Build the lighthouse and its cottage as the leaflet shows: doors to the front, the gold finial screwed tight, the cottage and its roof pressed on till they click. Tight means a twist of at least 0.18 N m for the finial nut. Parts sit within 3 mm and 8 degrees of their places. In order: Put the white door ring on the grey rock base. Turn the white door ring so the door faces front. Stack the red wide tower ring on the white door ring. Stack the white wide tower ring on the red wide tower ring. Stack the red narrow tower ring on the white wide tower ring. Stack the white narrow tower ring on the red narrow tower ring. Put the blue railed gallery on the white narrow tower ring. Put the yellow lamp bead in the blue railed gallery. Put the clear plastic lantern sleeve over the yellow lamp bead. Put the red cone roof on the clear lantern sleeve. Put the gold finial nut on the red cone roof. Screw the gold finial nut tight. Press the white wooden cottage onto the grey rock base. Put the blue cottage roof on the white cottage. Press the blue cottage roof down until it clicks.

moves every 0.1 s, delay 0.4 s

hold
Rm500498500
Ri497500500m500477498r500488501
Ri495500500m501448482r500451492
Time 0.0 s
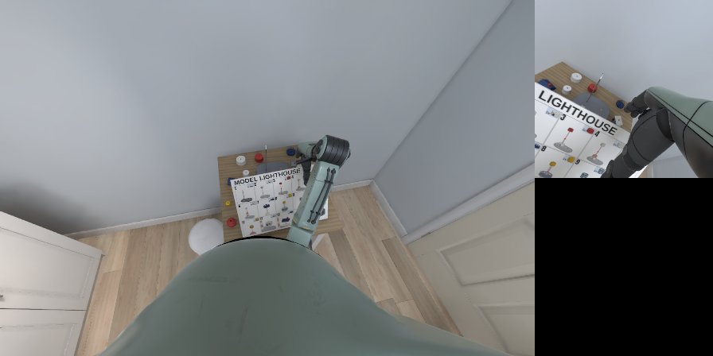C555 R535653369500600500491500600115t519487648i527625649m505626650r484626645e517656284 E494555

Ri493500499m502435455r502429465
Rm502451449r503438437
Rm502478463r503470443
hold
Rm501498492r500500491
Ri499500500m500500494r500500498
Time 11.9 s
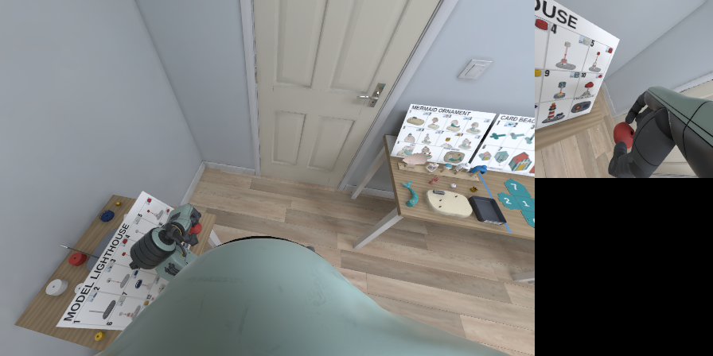C555 R435669313524597509465500594025t522526629i522586630m508554576r486552567e494666247 E494555

R500500499 B500500464
B500500468
B500500473
B500500478
B500500483
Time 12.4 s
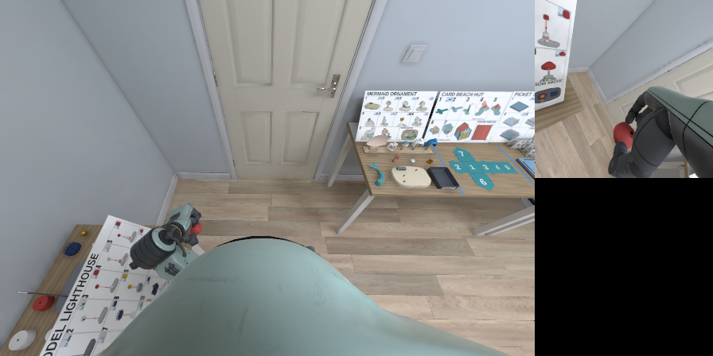C555 R435669313524597509465500594025t522526629i522586630m508554576r486552567e494666247 E494555

R499500500 B500500488
B500500493
hold
B505500499
B513500500
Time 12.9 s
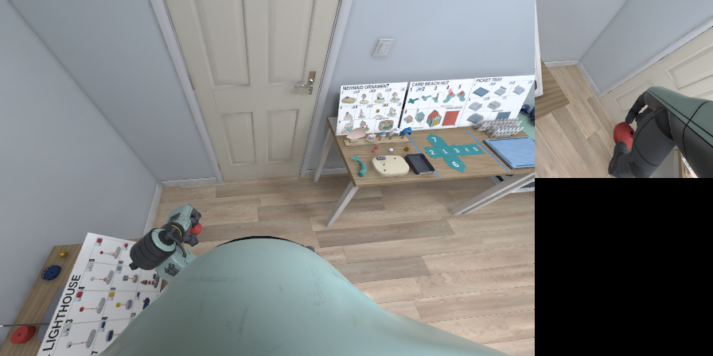C555 R435669313524597509465500594025t522526629i522586630m508554576r486552567e493666247 E494555

B521500500
R500501503 B529500500
B537500500
B543500500
B548500500
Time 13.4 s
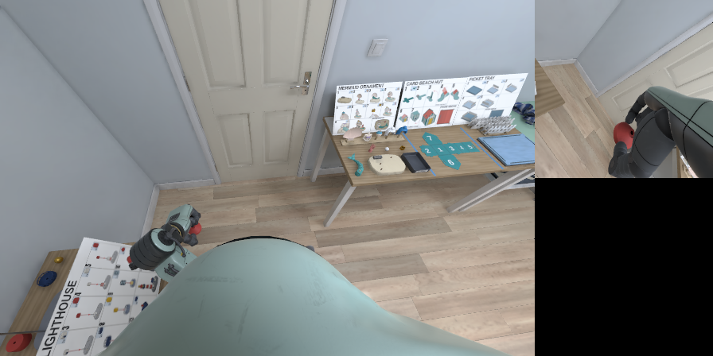C555 R434669313524597510465499594025t522526629i522586630m508554576r486552567e493666250 E494555

B553500500
B557500499
Rt501506498i501494499 B560500499
B561500499
B560500499
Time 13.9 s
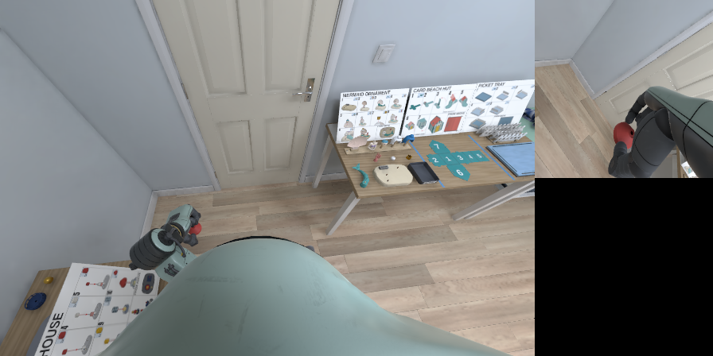C555 R434669313524597509465500594025t522526629i522586630m508554576r486552567e493666251 E494555

B559500499
B557500500
B553500500
B549500499
B543500499
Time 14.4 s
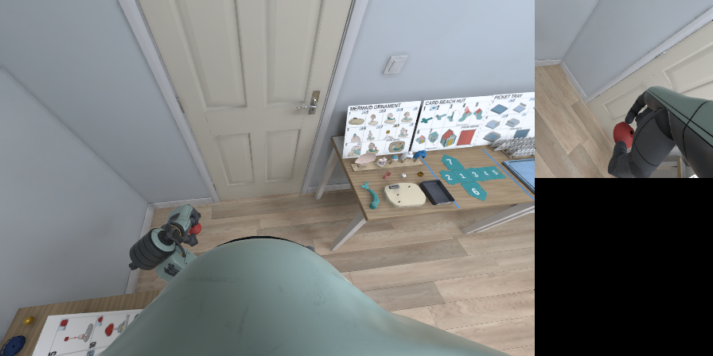C555 R434669313524597509465500594024t523527629i522586631m508554576r486552567e493666250 E494555

B537500500
B530500500
B522500500
B513500500
hold
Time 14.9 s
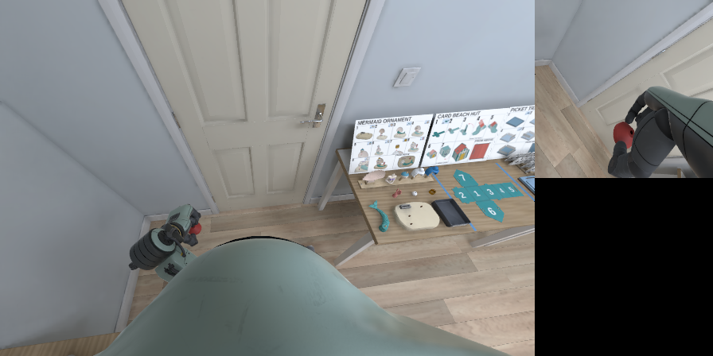C555 R434669313524597509465500594024t523527629i522586631m508554576r486552567e493666248 E494555

B503500503
B506500508
B510500514
B515500520
B520500526
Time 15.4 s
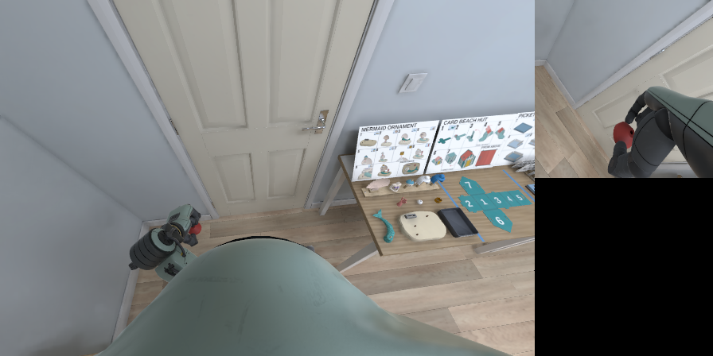C555 R434669313524597509465500594024t523527629i522586631m508554576r486552567e493666247 E494555

B524501532
B527501537
R499500500 B531501540
B535501545
B538502550
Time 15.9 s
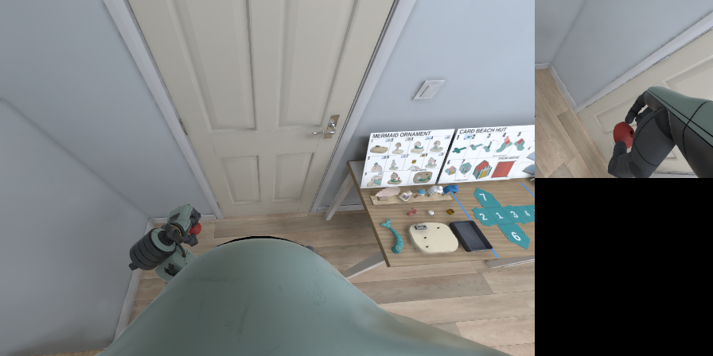C555 R434669313524597509465500594024t523527629i522586631m508554576r486552567e493666248 E494555

B541502554
B544502556
B546503559
B548503562
R499500500 B549503563
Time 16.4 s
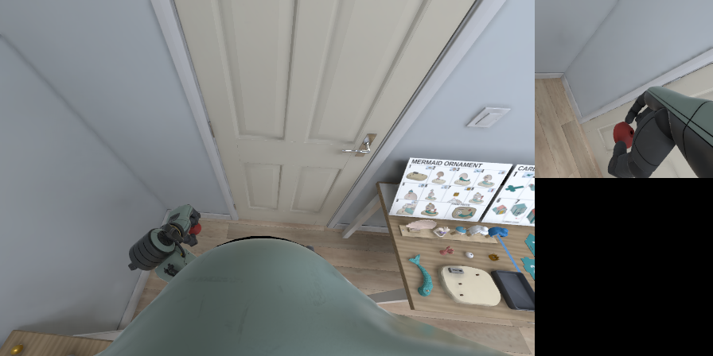C555 R434669313524597509465500594024t523527629i522586631m508554576r486552567e492666249 E494555

B550503565
B551503567
B552504567
B553504568
B552503565
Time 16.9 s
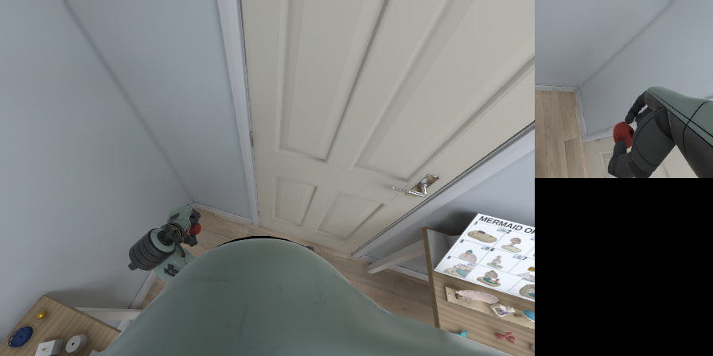C555 R434669313524597509465500594024t523527629i522586631m508554576r486552567e492666250 E494555

B551503564
B550504565
B548503564
B546503558
B545503557
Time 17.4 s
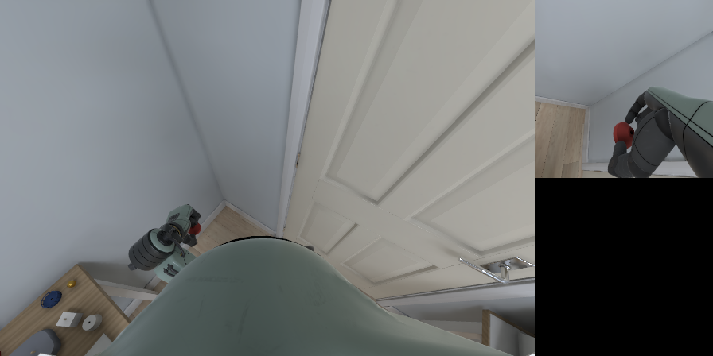C555 R434669313524597509465500594024t523527629i522586631m508554576r486552567e492666249 E494555

B542503554
B539503550
B536502545
B533502540
B529502537
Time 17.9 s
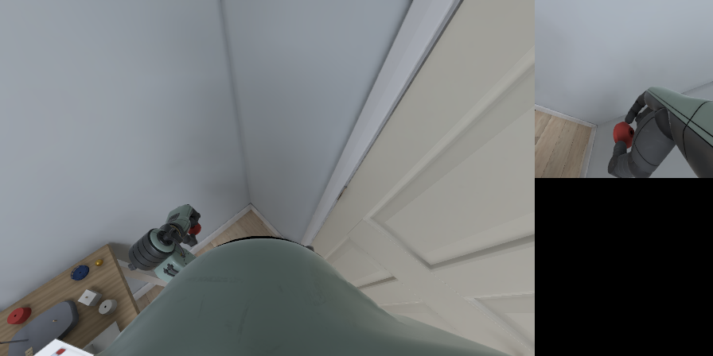C555 R434669313524597509465500594024t523527629i522586631m508554576r486552567e492666249 E494555

R501500500t499506498i501493497 B525502532
B521501525
B517501520
B513501516
B508501511
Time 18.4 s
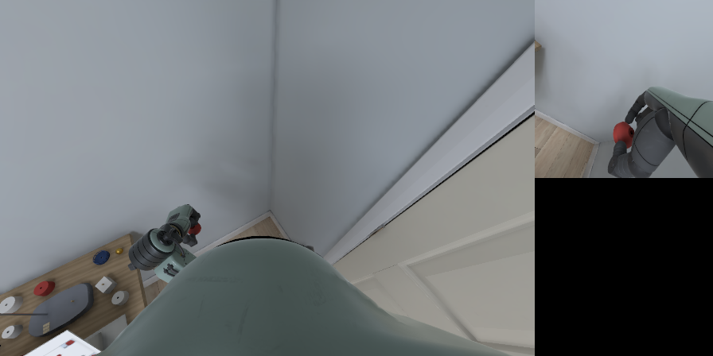C555 R434669313524597509465500594024t523527629i522586631m508554576r486552567e493666248 E494555

hold
R501499499
R501499499
hold
hold
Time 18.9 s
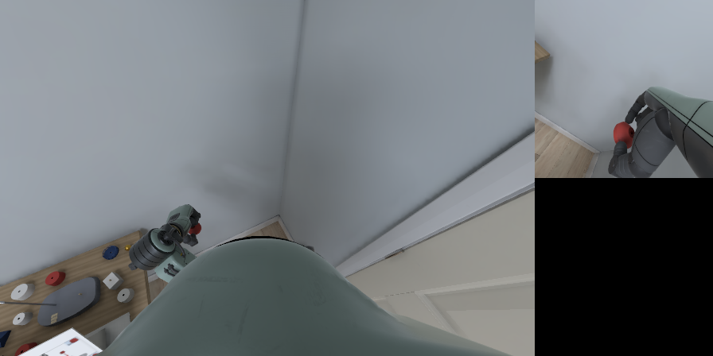C555 R434669313524597509465500594024t522527629i522586631m508554576r486552567e493666247 E494555

hold
hold
hold
hold
hold
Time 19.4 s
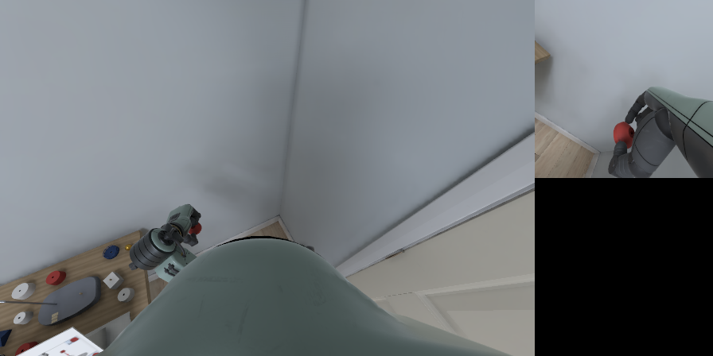C555 R434669313524597509465500594024t522527629i522586631m508554576r486552567e493666247 E494555

B500500500 E504500
E523502
E555504
E588507
E610508
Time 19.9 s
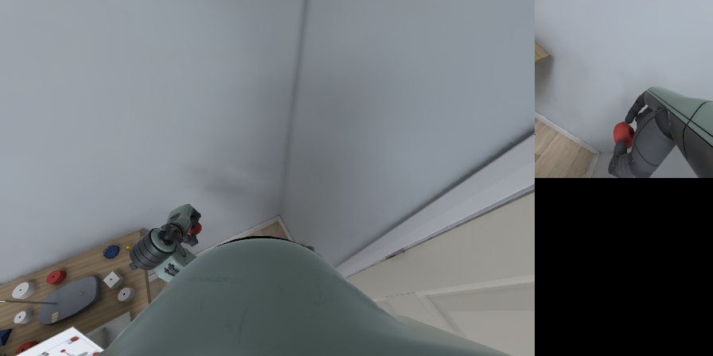C555 R435669313524597509465500594024t522527629i522586631m508554576r486552567e493666247 E494555

E615509
E603508
E573505
hold
hold
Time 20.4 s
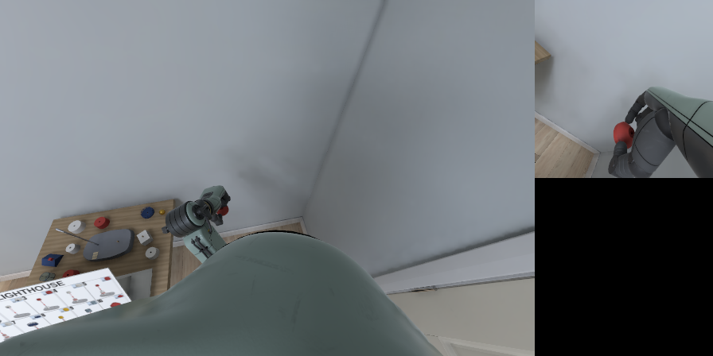C557 R470668332526597499503500600024t522527629i522586631m508554576r486552567e500665249 E517557

hold
hold
hold
hold
hold
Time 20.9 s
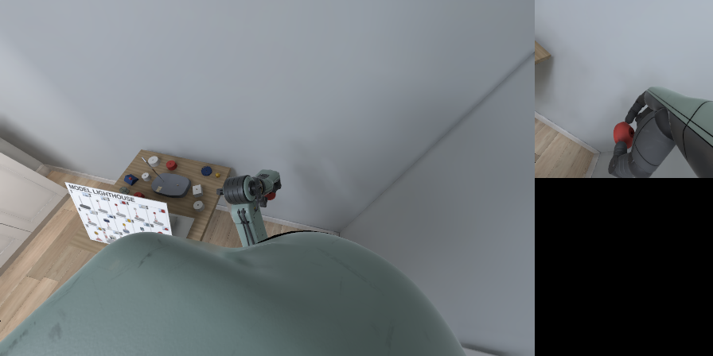C558 R503668336524597491534500594024t522527629i522586631m508554576r486552567e505665248 E535558

B501500501
B503500506
B507500512
B511500518
B514500523
B517500529
B520501535
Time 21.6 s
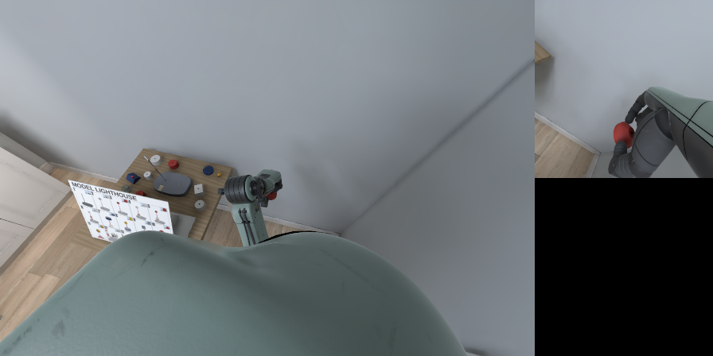C558 R503668337524597491535500594024t522527629i522586631m508554576r486552567e505665249 E535558

R499500500 B523501540
B526501543
B528501548
B530501554
B532502558
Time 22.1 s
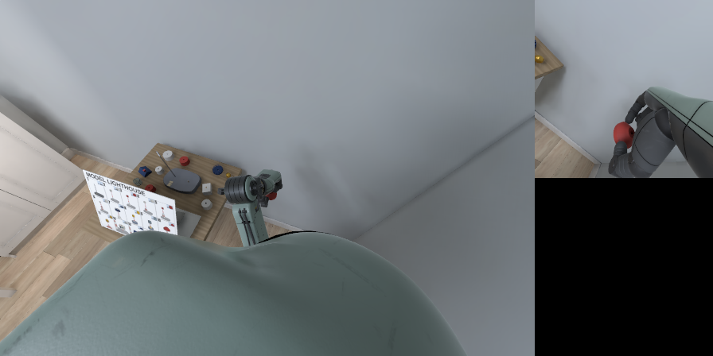C558 R503668336524597491535500594024t522527629i522586631m508554576r486552567e505665250 E535558

B534502561
B535502562
B536502564
B537502566
B537502567
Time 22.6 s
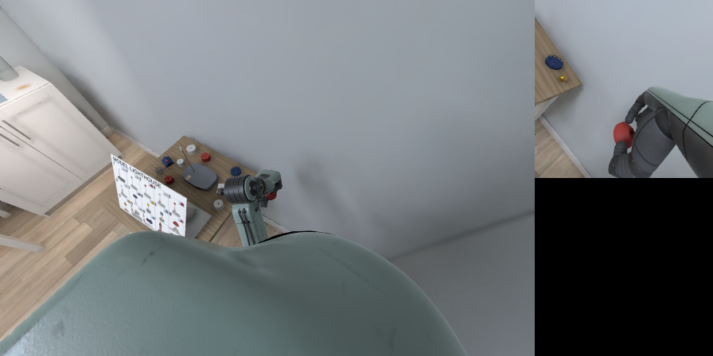C558 R503668336524597491535500594024t522527629i522586631m508554576r486552567e505665250 E535558

B536502567
R499500500 B536502566
B535502564
B534502563
B532502560
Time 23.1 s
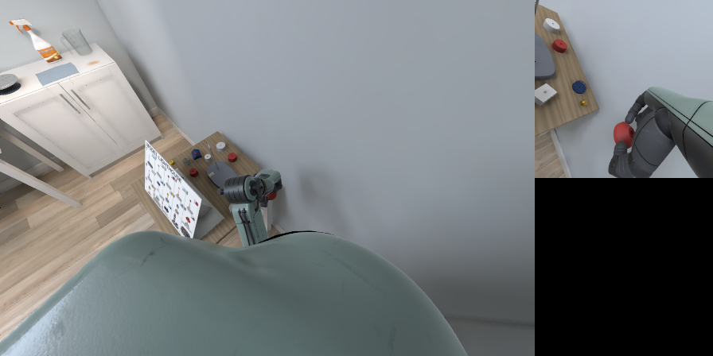C558 R503668336524597491535500594024t522527629i522586631m508554576r486552567e505665250 E535558

B530502556
B528502551
B526502547
B524501542
B521501536
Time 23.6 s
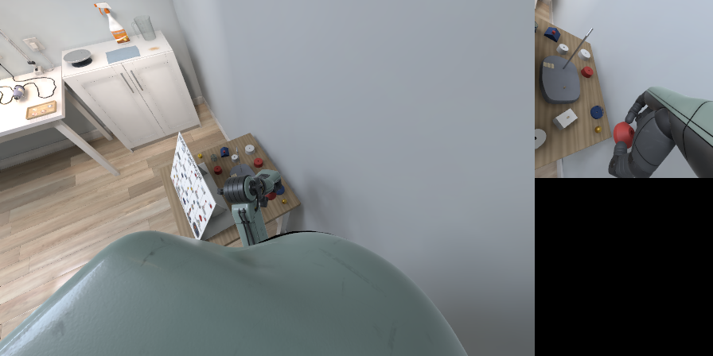C558 R502668336524597491535500594024t522527629i522586631m508554576r486552567e505665249 E535558

R501500500 B517501531
B514501526
B511501521
B507501515
B504501508
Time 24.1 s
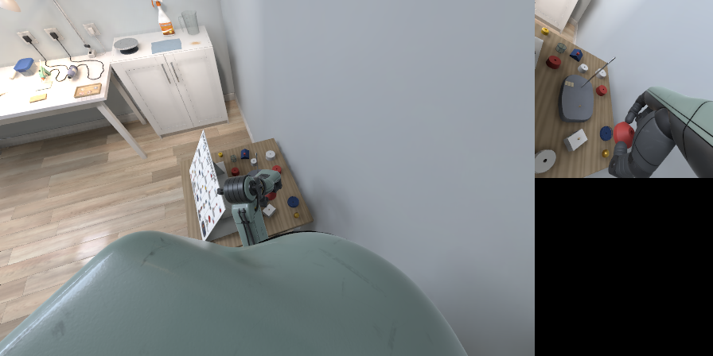C558 R502668336524597491535500594024t522527629i522586631m508554576r486552567e505665248 E535558

R500499499
hold
hold
hold
hold
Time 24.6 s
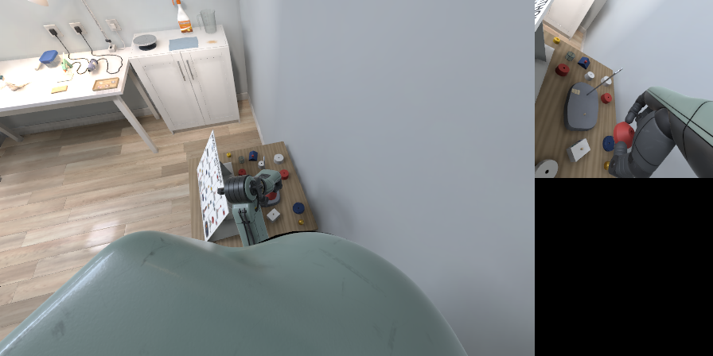C558 R503668336524597491535500594024t522527629i522586631m508554576r486552567e505665248 E535558

hold
hold
R500502500
R500509500e500509500
R500517500e500518501
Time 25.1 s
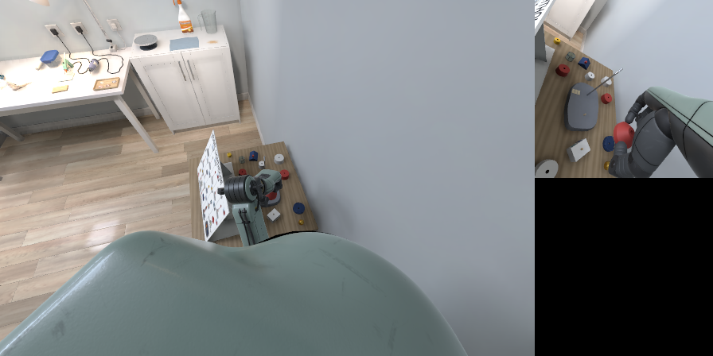C558 R503668336524597491535500594024t522527629i522586631m508554576r486552567e505665248 E535558

R500522500t501505499e500522500
R500522500e500521499
R500519500e500520501
R500511500e499515502
Re499506502
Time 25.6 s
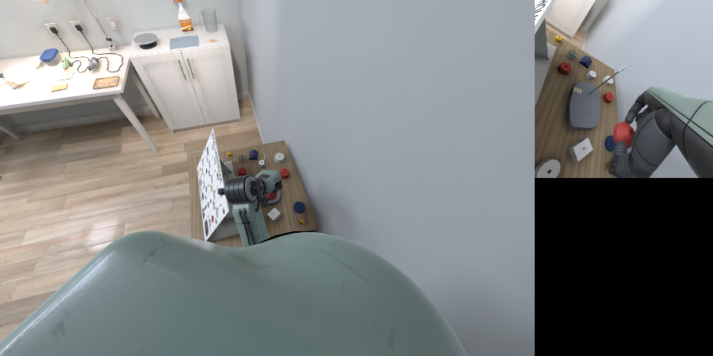C558 R503668336524597491535500594024t522527629i522586631m508554576r486552567e505666248 E535558

R501500500
hold
hold
hold
R505506505501502504500
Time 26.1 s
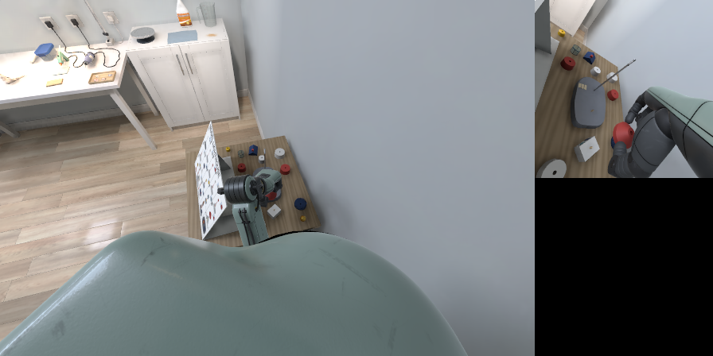C558 R503667336524597491535500594025t523526629i523586630m508554576r486552567e505665248 E535558

R512512511503504508500
R519519519503504507500
R523526526502503504500
R525530530501502501500
R526532531501501499500
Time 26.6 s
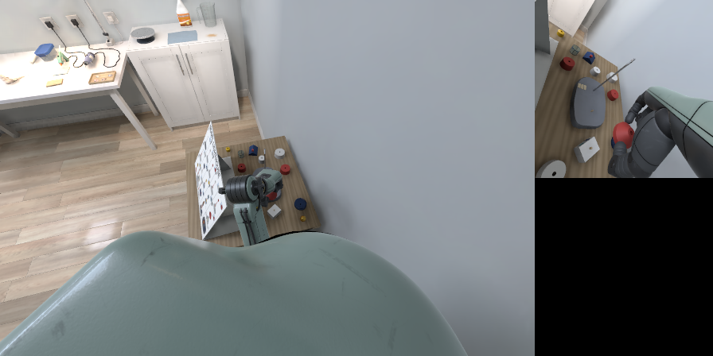C558 R505670338520598492537500593025t523526629i523586630m508554576r486552567e506665247 E535558

R526533531500501498500
R526534530500501497500
R524533530501501497500
R522533528500502496500
R517529523500503495500
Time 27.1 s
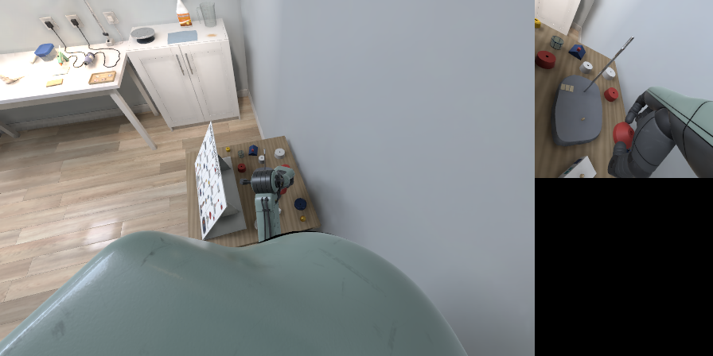C558 R518685353515599492541501591025t523526629i523585630m508554576r486552567e506664252 E535558

R511525518500503495500
R506519511
R503512505500501498500
R501510502
R500510501t500505499i501496500
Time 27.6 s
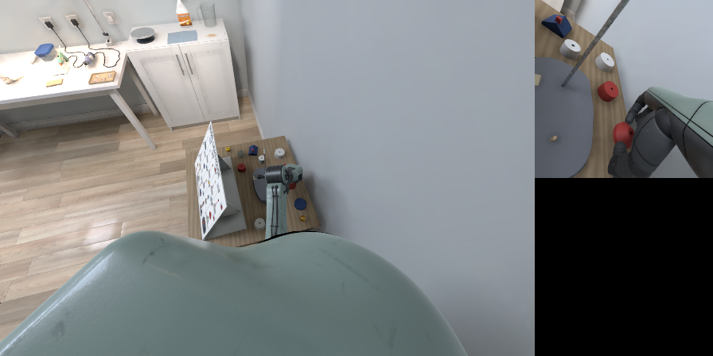C558 R530703367521597489545501589025t523526629i523585630m508554576r486552567e507663261 E535558

R500510501i500497500
R500507500t499499501i500500502m500499514r500496513
R500500499t500498501i499501501m500499513 B500500500
Rt501500501i500499501m500499509r500498509
R501500500t500503500i500497500m500500498r500501499
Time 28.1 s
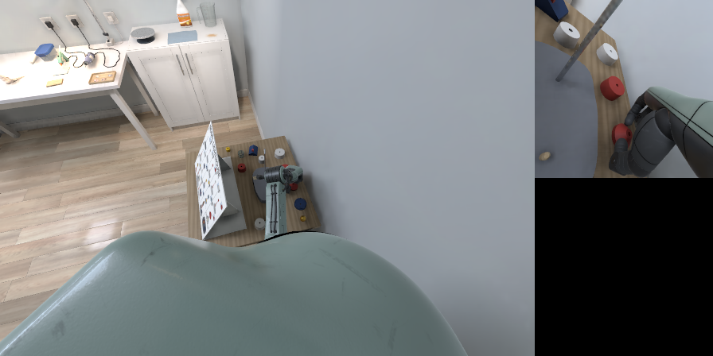C558 R531710370523597488546500589015t523532627i524579628m508554576r486552567e507663263 E535558

Rr500500496
Rt500503499i501496499m500500496r500500496
Ri500498499m500500499r500500499
Rt500499500i500501500m500500501r500500502
Rm500500502
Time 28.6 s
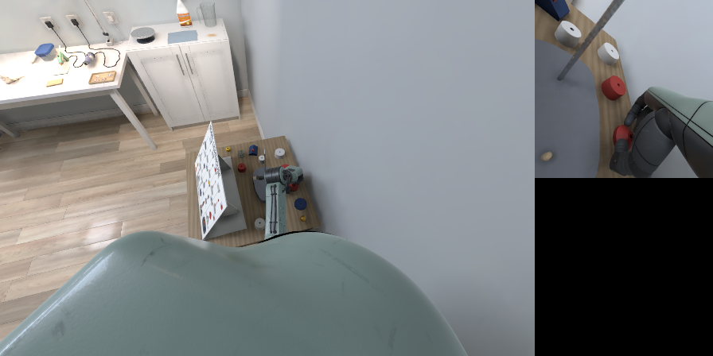C558 R531710370523597488546500589015t523532628i523578630m508552586r487549577e507663262 E535558

Rt500497501i499503501m500500502r500500502
hold
Rt500498500i500502500
Rt500496500i499505500m500500501r500500501
Ri499506500m500500502r500500502
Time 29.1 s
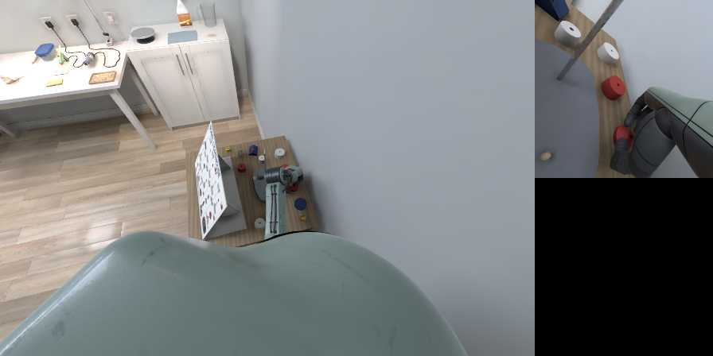C558 R531710370523597488546500589016t522531628i523579630m508552586r487549577e507663262 E535558

Rm500500503
hold
Rr500500501
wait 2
R500491500t500498500i500502500
R499480500t499494503i499505503
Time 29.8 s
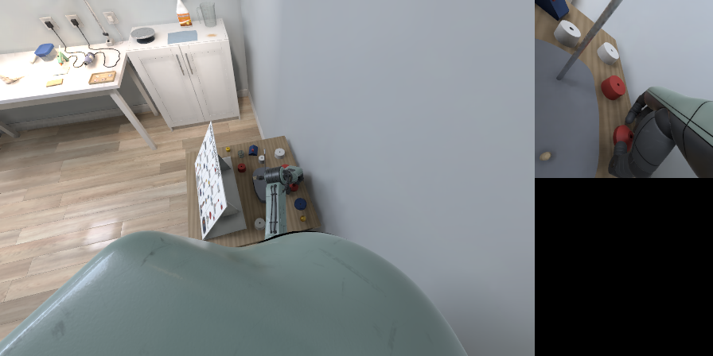C558 R531710370523597488546500589023t522527629i522586630m508552589r487549579e507663262 E535558

R496473500
R494471499
R495475499i500501500
R496483499
R498491500
hold
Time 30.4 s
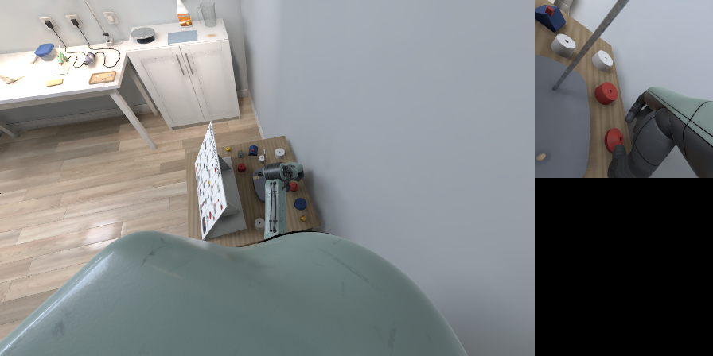C558 R530699370523597489546500589032t522521631i521591633m508552589r487549579e506663264 E535558

R500500500
hold
hold
Rt500498504i499504506
Rt501489513i498515514
Rt500477516i498526515
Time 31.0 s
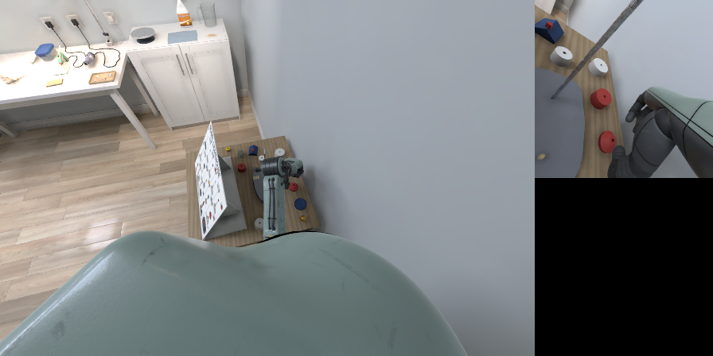C558 R529694369523597488546500589032t521521632i521591633m508552589r487549579e506662265 E535558

Rt499471512i499524510
Rt501477504i501518502
Rt499488499i501508499
Rt498496499
hold
hold
